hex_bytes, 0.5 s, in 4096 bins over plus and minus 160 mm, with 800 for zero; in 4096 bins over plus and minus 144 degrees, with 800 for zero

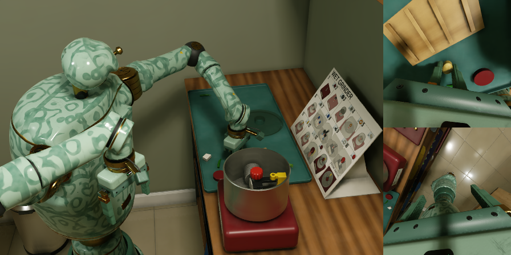R -195 763 800, 1 100 0, -60 0 -80, 110. L 106 1071 1327, -1 100 0, -59 0 -81, 23. Base. Camera 1091, -3 57 82, 100 6 0

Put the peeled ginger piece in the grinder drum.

8008008008008008000008718B85667FB802873D14800800800
